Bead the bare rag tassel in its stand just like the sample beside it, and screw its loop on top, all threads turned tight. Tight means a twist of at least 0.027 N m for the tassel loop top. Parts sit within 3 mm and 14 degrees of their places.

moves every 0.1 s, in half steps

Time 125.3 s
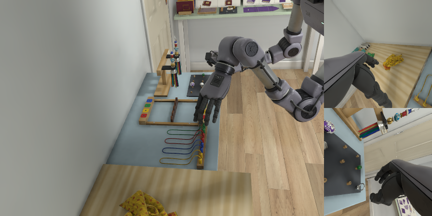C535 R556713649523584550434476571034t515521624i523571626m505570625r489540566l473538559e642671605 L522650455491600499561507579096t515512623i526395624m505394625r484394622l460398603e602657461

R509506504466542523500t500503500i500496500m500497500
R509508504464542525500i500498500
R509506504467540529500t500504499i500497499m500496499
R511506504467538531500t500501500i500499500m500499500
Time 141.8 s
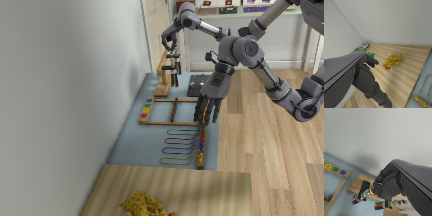C535 R492663617501600501408500538004t515536624i521552624m505556624r488543556l472540551e586652599 L522650455491600499561506579096t515512623i526395624m505394625r484394622l460398603e602657461

R502504500t500508498m500493497
R502504500
hold
R500506500t500510497i500498500m500492497
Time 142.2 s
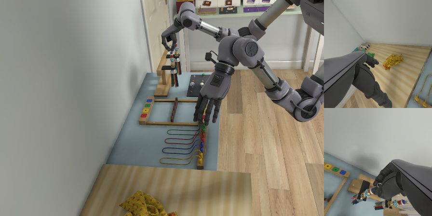C535 R492663617501600501408500538004t515536624i521552624m505556624r488543556l472540551e586652599 L522650455491600499561507579096t515512623i526395624m505394625r484394622l460398603e602657461

Rt500512496i500497499m500491496
hold
hold
R502504500500510500500
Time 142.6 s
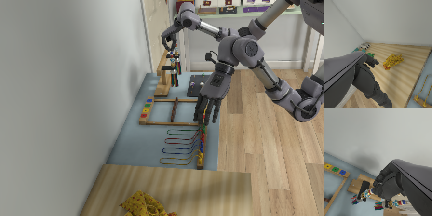C535 R492663617500600501408500539003t515536624i521552624m505556625r488543556l472540551e586652599 L522650455491600499561507579096t515512623i526395624m505394625r484394622l460398603e602657461

R502504500500524500500
R500504500500540500500
R498504500500554500500
R498504500500570498500
